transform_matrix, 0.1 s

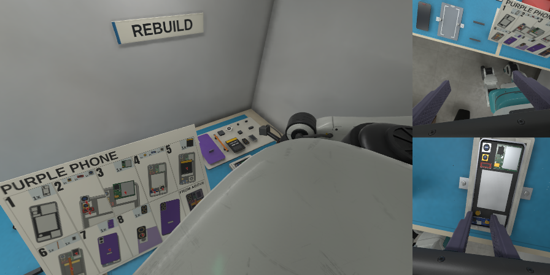R 158 -418 33, 5 11 -99, -39 -91 -12, 35. L 329 177 509, 0 0 -100, 0 -100 0, 128. Base. Head -51 44. Camera 122 -64 561, 45 -56 -69, -78 -63 0
right matrix: 0.921 -0.385 0.052 0.158 -0.388 -0.914 0.113 -0.418 0.004 -0.124 -0.992 0.033; gripper: 0.035
left matrix: 1.000 0.001 -0.001 0.329 0.001 -1.000 0.001 0.177 -0.001 -0.001 -1.000 0.509; gripper: 0.128
base: 0.000 0.000 0.000
head: -0.891 0.768

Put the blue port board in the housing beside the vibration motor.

right matrix: 0.921 -0.386 0.050 0.158 -0.390 -0.914 0.112 -0.418 0.003 -0.123 -0.992 0.032; gripper: 0.037
left matrix: 1.000 0.001 -0.001 0.328 0.001 -1.000 0.001 0.176 -0.001 -0.001 -1.000 0.509
